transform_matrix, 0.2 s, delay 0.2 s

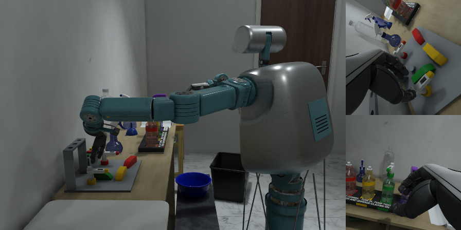R 578 -28 950, -4 64 -77, 81 47 35, 32, tips 15 24 124, 21 70 125, 4 71 125. L 392 691 859, 19 17 -97, -68 73 0, 36, tips 15 -21 124, 23 -72 126, 6 -72 125. Base. Camera -521 1212 1225, 69 -69 -21, -71 -71 -2
right matrix: -0.585 0.810 -0.041 0.578 0.607 0.470 0.641 -0.028 0.538 0.350 -0.767 0.950; gripper: 0.032; thumb: 0.015 0.024 0.124; index: 0.021 0.070 0.125; middle: 0.004 0.071 0.125
left matrix: -0.707 -0.681 0.192 0.392 -0.659 0.732 0.172 0.691 -0.258 -0.004 -0.966 0.859; gripper: 0.036; thumb: 0.015 -0.021 0.124; index: 0.023 -0.072 0.126; middle: 0.006 -0.072 0.125
base: 0.000 0.000 0.000

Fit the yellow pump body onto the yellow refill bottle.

right matrix: -0.585 0.810 -0.040 0.578 0.607 0.470 0.641 -0.028 0.538 0.350 -0.767 0.950; thumb: 0.015 0.023 0.124
left matrix: -0.701 -0.687 0.190 0.398 -0.662 0.726 0.186 0.696 -0.266 0.005 -0.964 0.839; gripper: 0.037; index: 0.023 -0.073 0.126
